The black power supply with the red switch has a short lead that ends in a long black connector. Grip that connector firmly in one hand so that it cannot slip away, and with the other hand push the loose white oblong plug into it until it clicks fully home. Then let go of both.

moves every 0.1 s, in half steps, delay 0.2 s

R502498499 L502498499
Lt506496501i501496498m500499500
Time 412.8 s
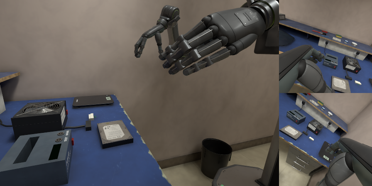C516 R516505460500600500405500468114t518487647i525624648m505625649r485625645l467623622e576504525 L527504345444565551568502573114t518513647i525376648m505376649r485375645l467377622e629537347

Lt534475502i504487494m500487498r499495499l499499500
Lt563437489i509468482m501469492r496479492l494494496
Lt560403464i513458471m502453480r492465483l487488491
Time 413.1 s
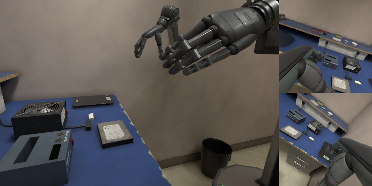C516 R515505460500600500405500468114t518487647i525624648m505625649r485625645l467623622e576504525 L527504345444565551568502573114t521510648i525376648m505375649r485375645l467377622e629537347

Lt534412457i512462468m502457475r490463476l481481483
Lt503443468m501473479r492474479l483481481
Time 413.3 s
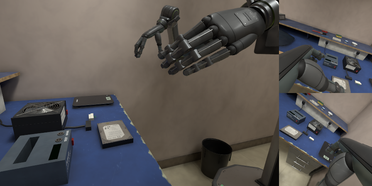C516 R515505460500600500405500468114t518487647i525624648m505625649r485625645l467623622e576504525 L527504345444565551568502573102t568475645i531357640m505354645r483362641l464376622e629536347

Lt492474484m500488488r495484483l487488486
Lt493489494i501494493m500493493r498491490
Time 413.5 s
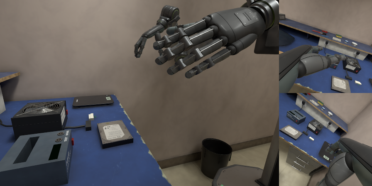C516 R515505460500600500405500468114t518487647i525624648m505625649r485625645l467623622e576504525 L527504345444565551568502573066t590413613i539334621m507324627r476336625l452365613e629536347

Li501495494r499495494l496496493
Lm500497497l498496494
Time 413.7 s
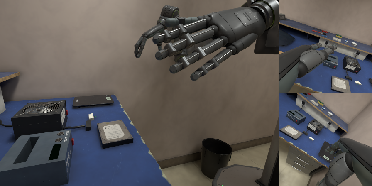C516 R515505460500600500405500468114t518487647i525624648m505625649r485625645l467623622e576504525 L527504345444565551568502573057t584399605i540331617m507317621r473327615l444357604e629536347

Rm500498500
Ri497500500m500477498r500488501l500497501
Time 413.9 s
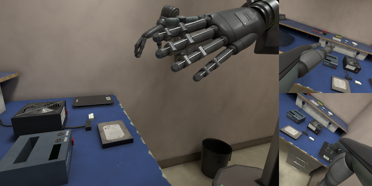C516 R515505460500600500405500468114t518487647i525624648m505625649r485625645l467623622e576504525 L527504345444565551568502573058t582396604i541327612m507314617r473324611l442356602e629536347

Ri495500500m500448482r500451492l502474508
Ri494500499m502435454r502430465l507437495
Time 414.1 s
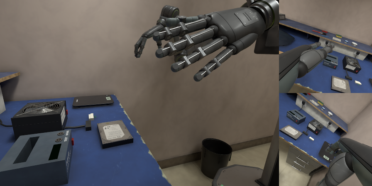C516 R515505460500600500405500468114t518487647i525624648m505623649r485625645l467623622e576504525 L527504345444565551568502573058t582396604i541327612m507313617r473325612l442355600e629536347

Rm503452449r503439437l509428462
Rm502479463r503471444l505453445
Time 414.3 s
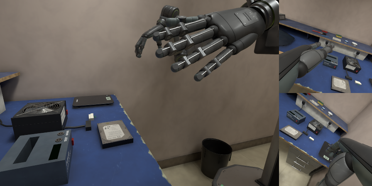C516 R516505460500600500405500468100t518487647i521623648m504586640r485593643l468608628e576504525 L527504345444565551568502573058t582396604i541327612m507313617r473325612l442354600e629537347

Ri499504499m501495485l502486454
Rm500498492l500500480
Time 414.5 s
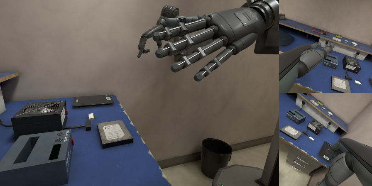C516 R516505460500600500405500468082t518487647i519620649m507554602r488549597l474550604e576504525 L527504345444565551568502573058t582396604i541327612m507313617r473325612l442354600e629537347

Rm500500494r500500497l501500495 Lt501501500
Rl501500498 Lt506502493
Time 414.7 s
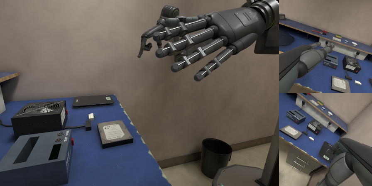C516 R516505460500600500405500468082t518487647i518621649m507552594r488548581l474546575e576504525 L527504345444565551568502573058t582396604i541327612m507313617r473325612l442354600e629537347

hold
Lt505503493
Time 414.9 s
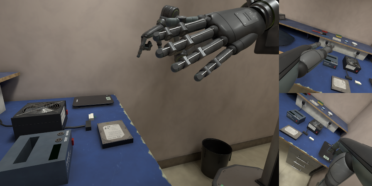C516 R515505460500600500405500468083t518487647i518624648m507551590r488548580l474546572e576504525 L527504345444565551568502573058t582396604i541327612m507313617r473325612l442354600e629537347

Lt503505495
Lt498503496
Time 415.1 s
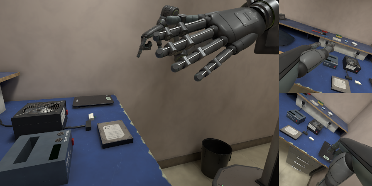C516 R515505460500600500405500468083t518487647i518624648m507552589r488548579l475546571e576504525 L527504345444565551568502573059t587397597i541327612m507313617r473325612l442354600e629536347

Lt494500496
Lt490497496
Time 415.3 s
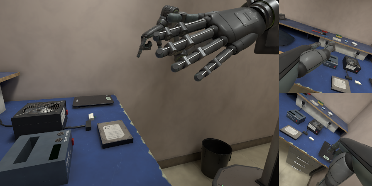C516 R515505460500600500405500468083t518487647i518624648m507552588r488548579l475546571e576504525 L527504345444565551568502573062t588400595i541327612m507313617r473325612l442354600e629536347

Lt490496496
Lt490496496
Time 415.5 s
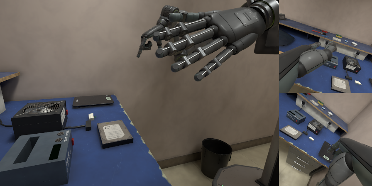C516 R515505460500600500405500468083t518487647i518624648m507552588r488548579l475546571e576504525 L527504345444565551568502573062t584400592i541327612m507313617r473325612l442354600e629536347

Lt491497497
Lt492498497
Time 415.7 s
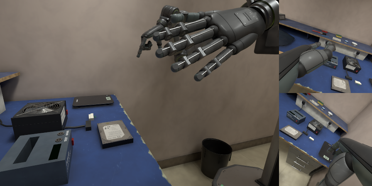C516 R515505460500600500405500468083t518487647i518624648m507552588r488548579l475546571e576504525 L527504345444565551568502573059t577397590i541327612m507313617r473325612l442354600e629536347

Lt494499498
Lt495499498
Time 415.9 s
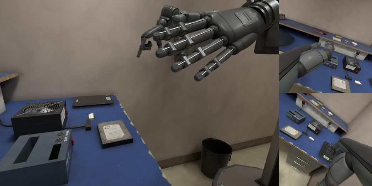C516 R515505460500600500405500468083t518487647i518624648m507552588r488548579l475546571e576504525 L527504345444565551568502573058t573396588i541327612m507313617r473325612l442354600e629536347

Lt496499499
hold
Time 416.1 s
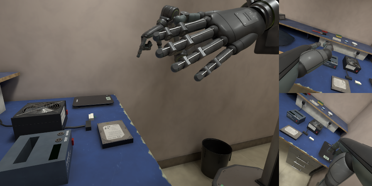C516 R515505460500600500405500468083t518487647i518624648m507552588r488548579l475546571e576504525 L527504345444565551568502573057t568395586i541327612m507313617r473325612l442354600e629536347

L504498499t498500499
L507496497
Lt499500500
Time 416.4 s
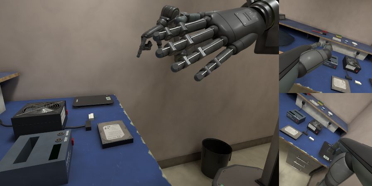C516 R515505460500600500405500468083t518487647i518624648m507552588r488548579l475546571e576504525 L527504345444565551568502573056t565394585i541327612m507313617r473325612l442354599e629537347

Lt499500500
Lt499500499
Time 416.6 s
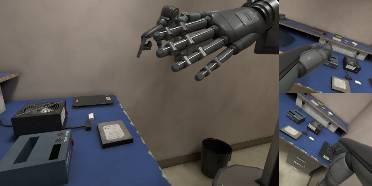C516 R515505460500600500405500468083t518487647i518624648m507552588r488548579l475546571e576504525 L528503345444565551568502573056t564394585i541327612m507313617r473325612l442354599e629537347

hold
Lt499500498
Lt499500498
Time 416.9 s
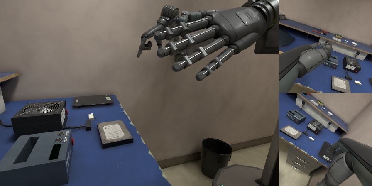C516 R516505460500600500405500468083t518487647i518624648m507552588r488548579l475546571e576504525 L528503345444565551568502573056t563394584i541327612m507313617r473325612l442354599e629537347

R503496497t500504501i500494501
R494496480500490502500t500508501i500491501 L500498498494504499500t500499498
R481494459499478504500t500511501i500489501 L499498498488510497500t500499497
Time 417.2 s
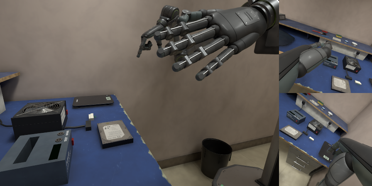C516 R516505460500600500405500468083t518487647i518624648m507552588r488548579l475546571e576504525 L528503345444565551568502573056t562394583i541327612m507313617r473325612l442354599e629537347

R467492433501462506500t500511500i500490500 L497498497480518497500t499499497
R457492412502452511500t500511500i500490500 L495498497476524496500t499500498
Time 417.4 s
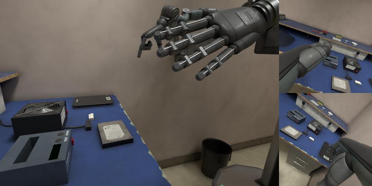C516 R515505459500600500406500465073t518493648i518616649m507552588r488548579l475546571e575505522 L528503345445566550569503572056t562394582i541327612m507313617r473325612l442354599e628536346

R449490393503442515500t500511500i500489500 L493500496470530495500
R444490382502436519500t500505500i500494500 L493498496466534494500t499501500
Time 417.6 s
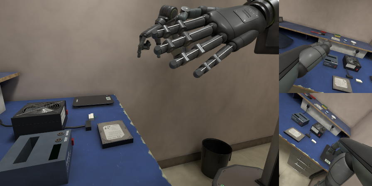C516 R511504453498600500411498454063t518500648i518610649m507552588r488548579l475546571e571507515 L527504344448570549573506568055t562393579i541327612m507313617r473325612l442354599e627535343

R439488375503432523500t500504500i500495500 L493498496462536495500
R438488372504432528500t500504500 L492498498462540495500t498501500
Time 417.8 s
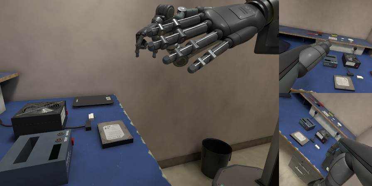C516 R507504444494600500420495440053t518507648i518603649m507552588r488548579l475546571e567509505 L526504344454575547579511560055t561393579i541327612m507313616r473325612l442354599e625534340

R438488370505432532500 L490498498462542495500t499501499
R437488368504432534500t500502500i500496500 L490500498462542495500t500500499
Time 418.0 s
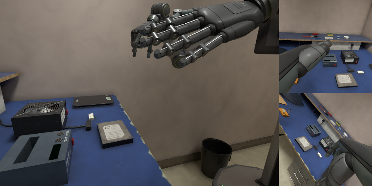C516 R502503436490599499431492428052t518508648i518602649m507552588r488548579l475546571e565509500 L526504344459580544584515553056t561394579i541327612m507313616r473325612l442354599e624533338

R437490368506434536500t500508500i500490500m500500497r500500498l500501498 L491500496464542496500t506498501
R437490368506438536500t499500500i500499500m501500500r501500500l500500499 L492500498468540495500
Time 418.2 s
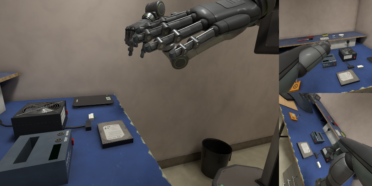C516 R495502422480598497453488413048t518511648i518600649m507552588r488548579l475546571e561509484 L525505344467587538591519536056t559394579i541327612m507313616r473325612l442354599e620529333

R438490370506442536500t499500500i500503500m500500501r500500501 L495500497470538495500
R439490375506444536500t500497500r500500501l500500501 L494500499474536496500
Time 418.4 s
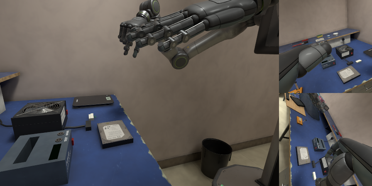C516 R488502410471595494472486405042t518514648i518594649m507552587r488548578l475547570e558507474 L524505343473591532595521522055t563393579i541327612m507313616r473325612l442354599e617527330

R443490384508450535500 L494500499476534498500t501500501
R449492393509456531500 L496500499478532497500t502499501
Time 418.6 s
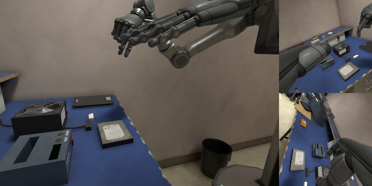C516 R482501399463592490491486401045t517512648i518598649m507552588r488548579l474546570e556504464 L524506343477594526597521509054t566392580i541327612m507313616r473325612l442354599e615524328

R455492405508462527500 L496498499482530498500
R458492416507466522500 L498498500484526498500t499500500
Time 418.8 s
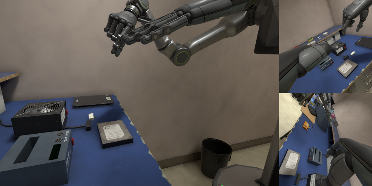C516 R477500388456589486507488401046t518512648i518599649m507552589r488548579l474547571e553499456 L523506342481596521598520497054t566392581i541327612m507313616r473325612l442354599e614523327

R464492428508472518500 L498498500486522499500
R469492439507476514500 L498500500488520499500
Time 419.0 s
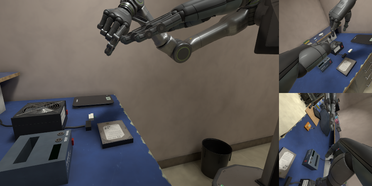C516 R473500380451586483519492402046t518512648i518599649m507552589r488548579l474547571e552494450 L523506342484597517597519487053t567391581i541327612m507313616r473325612l442354599e612521326

R477494449507480512500 L499500498490518500500t501500500
R481494460506486508500 L500500498492514498500
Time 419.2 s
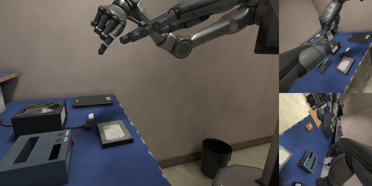C516 R469499374448584481528495404046t518512648i518599649m507552589r488548579l474547571e550488444 L522506342485598514596518480053t566391581i541327612m507313616r473325612l442354599e611520325

R489496475503492505500 L500498500496508499500t503500501
R496496489501496502500 L502498500498504500500
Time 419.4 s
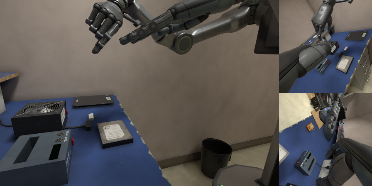C516 R467499369447582480534498406046t518512648i518599649m507552589r488548579l474547571e549484441 L522507342486598512595517474053t566391581i541327612m507313616r473325612l442354599e611519324

Lt498500500
hold
